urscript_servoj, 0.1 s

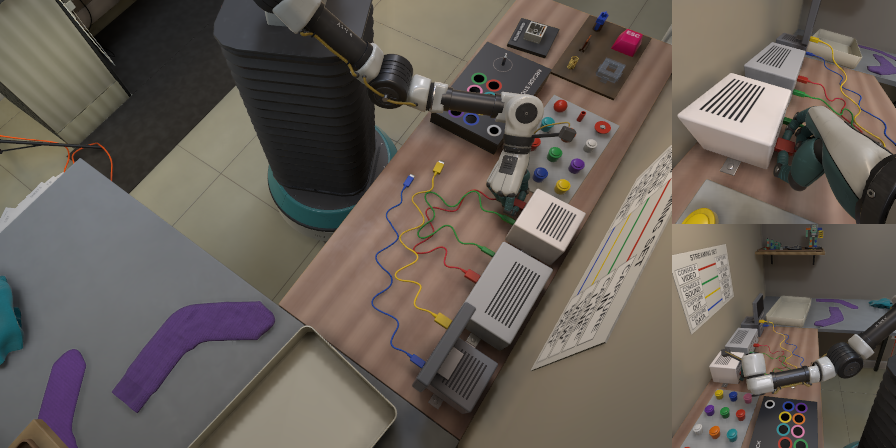R joints 43 3 50 -44 -86 125, 601 -398 29, 38 -23 -89, -45 -89 4, 7, tips 16 32 106, 19 62 109, 7 45 63, -10 43 56, -22 42 51. Torso joints 309. Base. Camera 369 -938 1012, -17 39 -91, 97 22 -9
servoj([0.7524, 0.0517, 0.8713, -0.7708, -1.5066, 2.1857])
rq_move(237)
set_thumb([0.016, 0.032, 0.106])
set_index([0.019, 0.062, 0.109])
set_middle([0.007, 0.045, 0.063])
set_ring([-0.010, 0.043, 0.056])
set_little([-0.022, 0.042, 0.051])
set_torso([0.309])
set_base([0.000, 0.000, 0.0000])

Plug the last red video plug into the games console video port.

servoj([0.7849, 0.0540, 0.8147, -0.7747, -1.4886, 2.2120])
rq_move(255)
set_thumb([0.021, 0.048, 0.098])
set_index([0.021, 0.044, 0.098])
set_ring([-0.011, 0.042, 0.056])
set_base([0.000, 0.000, -0.0001])
